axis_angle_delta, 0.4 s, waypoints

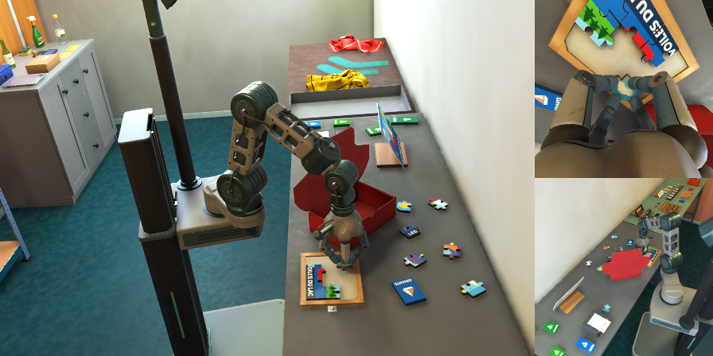R 360 -347 49, 0 0 -100, 18 98 0, 35, tips 0 -26 158, 23 0 157, 0 28 158, -21 0 157. Base. Camera 91 -1467 1022, 6 85 -52, 98 -14 -11

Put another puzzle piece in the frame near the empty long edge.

position: -0.3 -0.2 -0.6; rotation: -0.94 -0.33 0.00 0.5; gripper: 2.0; thumb: 0.0 0.4 -0.1; index: -0.5 0.0 -0.2; middle: 0.0 -0.5 -0.2; ring: 0.4 0.0 -0.2
base: 0.0 0.0 0.0
